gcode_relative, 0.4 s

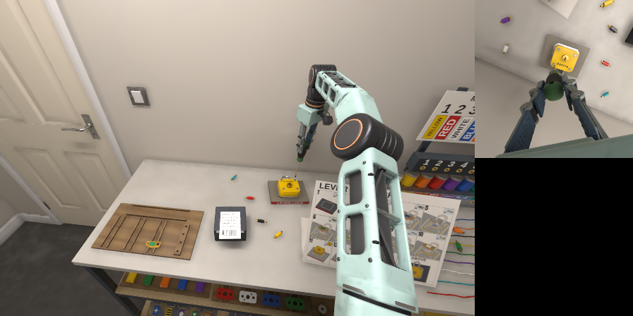R 727 -29 267, 5 0 -100, -66 75 -3, 31. Base. Camera 5 146 774, 77 10 -63, 13 -99 0

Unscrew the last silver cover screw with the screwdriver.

G91 G1 X1.5 Y-2.2 Z-21.8 A0.5 B0.1 C-6.9 S0.1
